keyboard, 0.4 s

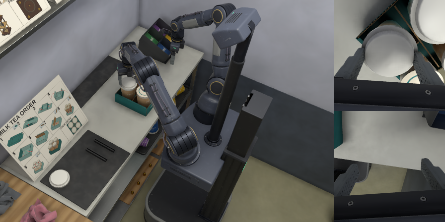R 165 1398 1550, 0 100 0, 23 0 97, 101. L -79 1418 1350, 0 100 -2, 96 0 28, 78. Base. Camera 1564, 7 77 63, 100 -9 0

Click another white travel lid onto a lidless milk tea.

L> f8 w1 x10
